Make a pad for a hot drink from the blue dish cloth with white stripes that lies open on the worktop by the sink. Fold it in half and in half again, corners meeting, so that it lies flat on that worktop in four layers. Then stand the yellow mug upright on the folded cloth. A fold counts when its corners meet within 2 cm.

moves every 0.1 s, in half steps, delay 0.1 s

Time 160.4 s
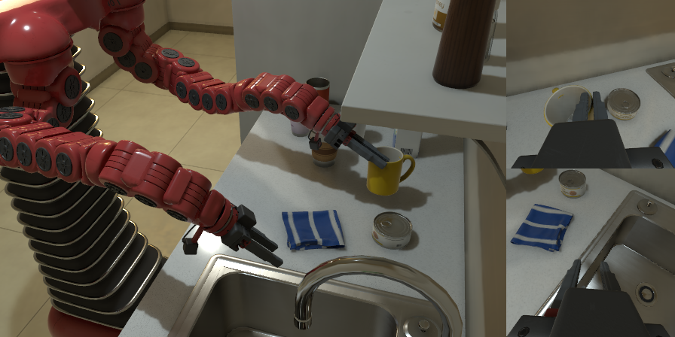C536 R504679415563577512519500402032e416625430 L568666471577544454449500414008e480652534

L412494453504502497500
L408498451504502497500
L408496451504500497500
L407498448504500497500
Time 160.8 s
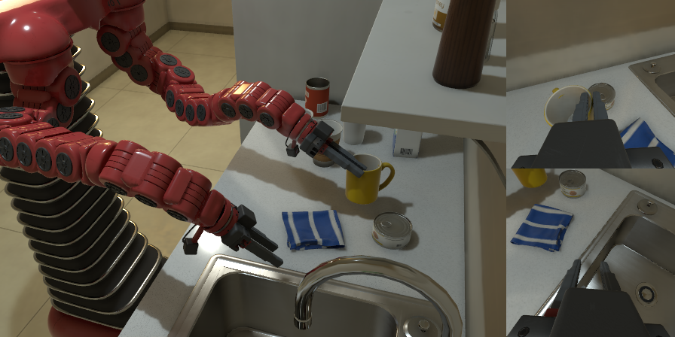C536 R504679415563577512519500402032e416625430 L553665462577544454448502414008e468657525

L407498448504500497500
L413496451
L417498455504502497500
L426504460
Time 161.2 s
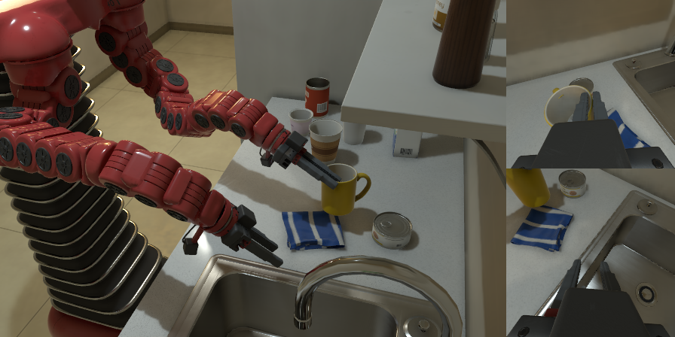C536 R504679415563577512519500402032e416625430 L537666453578544455448504415008e455659517

L436508467
L447514472
L457518479
L471522486
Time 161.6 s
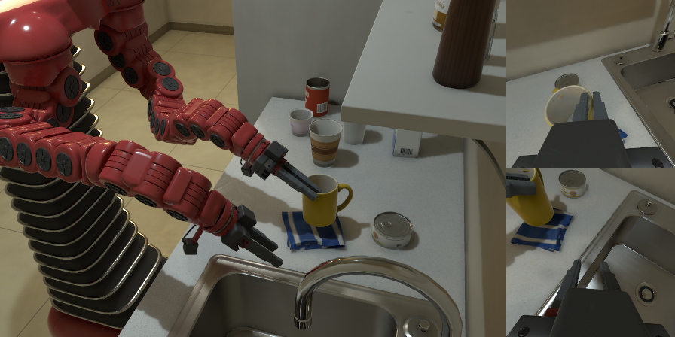C536 R504679415563577512519500402032e416625430 L527668447577544455447505415008e446661512

L481524493
L493520501
L496516503
L498512504
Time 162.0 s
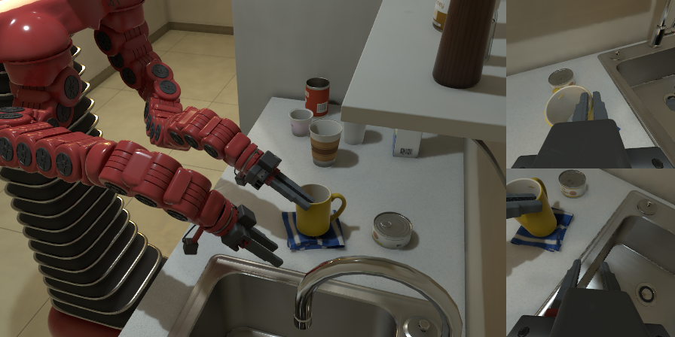C536 R504679415563577512519500402032e416625430 L524673445577544455447505415008e442665511

L498510504
hold
hold
hold
